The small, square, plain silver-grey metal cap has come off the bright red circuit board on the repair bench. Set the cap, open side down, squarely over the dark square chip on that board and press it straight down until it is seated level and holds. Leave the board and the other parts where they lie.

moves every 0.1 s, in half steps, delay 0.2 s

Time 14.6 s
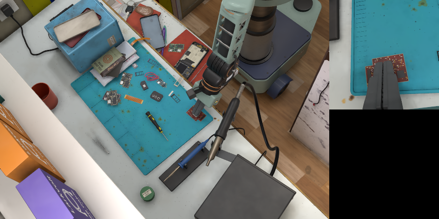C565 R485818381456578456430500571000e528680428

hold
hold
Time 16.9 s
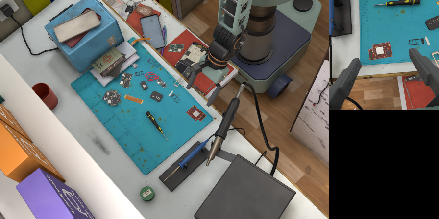C565 R491797392457580458430500571080e529657436

done
